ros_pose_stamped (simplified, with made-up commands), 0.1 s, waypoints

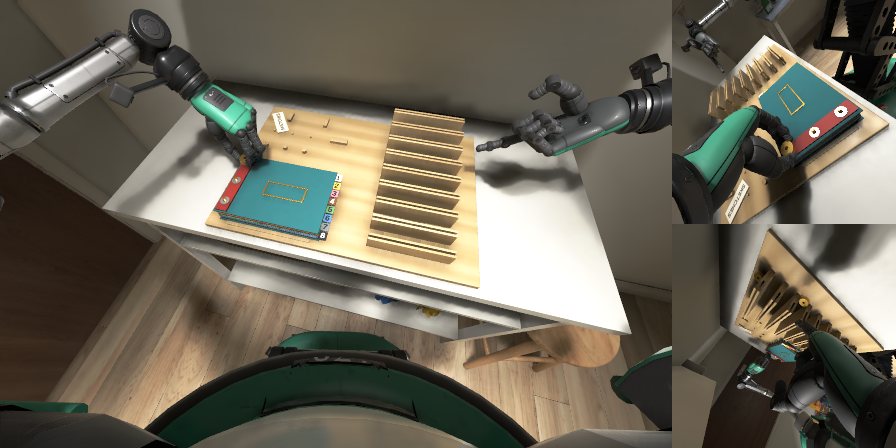R 498 -278 198, 19 95 26, 3 26 -97, 56, tips 17 21 106, 27 143 97, 6 40 64, -10 38 59, -21 38 54. L 505 208 69, -1 0 -100, 33 94 -1, 16, tips 16 -30 124, 24 -60 125, 7 -62 125, -10 -43 56, -22 -41 51. Base. Head 1 52. Camera 131 2 446, 49 1 -87, 2 -100 0
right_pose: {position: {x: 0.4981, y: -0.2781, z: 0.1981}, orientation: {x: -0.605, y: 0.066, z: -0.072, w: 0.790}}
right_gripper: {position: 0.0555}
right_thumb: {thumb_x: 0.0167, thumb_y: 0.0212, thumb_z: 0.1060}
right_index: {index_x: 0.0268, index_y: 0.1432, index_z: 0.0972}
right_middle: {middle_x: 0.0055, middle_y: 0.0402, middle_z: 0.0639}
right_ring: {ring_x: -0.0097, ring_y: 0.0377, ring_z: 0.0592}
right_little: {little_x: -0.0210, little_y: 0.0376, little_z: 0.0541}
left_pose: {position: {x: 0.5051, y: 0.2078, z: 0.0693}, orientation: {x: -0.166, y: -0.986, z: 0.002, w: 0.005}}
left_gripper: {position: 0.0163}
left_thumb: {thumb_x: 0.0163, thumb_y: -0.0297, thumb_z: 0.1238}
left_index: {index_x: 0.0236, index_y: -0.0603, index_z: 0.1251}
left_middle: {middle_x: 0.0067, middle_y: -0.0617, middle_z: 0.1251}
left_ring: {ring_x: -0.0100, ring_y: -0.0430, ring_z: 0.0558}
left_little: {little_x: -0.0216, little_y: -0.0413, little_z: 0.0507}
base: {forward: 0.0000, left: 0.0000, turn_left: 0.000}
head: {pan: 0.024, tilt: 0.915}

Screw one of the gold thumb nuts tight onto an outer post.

right_pose: {position: {x: 0.4987, y: -0.2785, z: 0.1982}, orientation: {x: -0.604, y: 0.066, z: -0.072, w: 0.791}}
right_gripper: {position: 0.0547}
right_index: {index_x: 0.0272, index_y: 0.1434, index_z: 0.0973}
right_middle: {middle_x: 0.0055, middle_y: 0.0409, middle_z: 0.0653}
right_ring: {ring_x: -0.0100, ring_y: 0.0377, ring_z: 0.0595}
right_little: {little_x: -0.0213, little_y: 0.0377, little_z: 0.0545}
left_pose: {position: {x: 0.5059, y: 0.2075, z: 0.0689}, orientation: {x: -0.266, y: -0.964, z: 0.001, w: 0.008}}
left_gripper: {position: 0.0025}
left_thumb: {thumb_x: 0.0147, thumb_y: -0.0419, thumb_z: 0.1202}
left_index: {index_x: 0.0226, index_y: -0.0551, index_z: 0.1234}
left_middle: {middle_x: 0.0063, middle_y: -0.0552, middle_z: 0.1226}
left_ring: {ring_x: -0.0101, ring_y: -0.0433, ring_z: 0.0556}
left_little: {little_x: -0.0209, little_y: -0.0405, little_z: 0.0513}
base: {forward: 0.0002, left: -0.0001, turn_left: -0.001}
head: {pan: 0.036, tilt: 0.897}
